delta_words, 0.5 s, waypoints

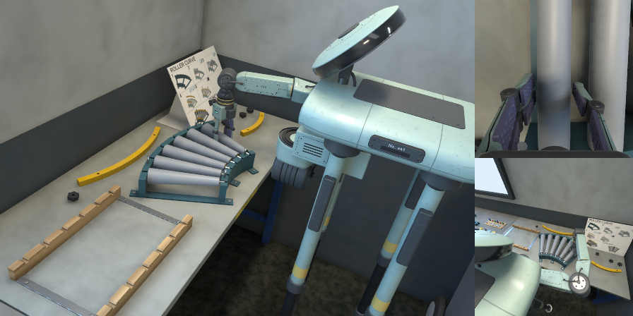R 52 819 1463, 4 100 -4, -73 0 -69, 52. Base. Camera 1668, 7 53 85, 99 -14 0

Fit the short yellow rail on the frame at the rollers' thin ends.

R right 20 up 71 away 33 tipaway 1 cw 9 close 6
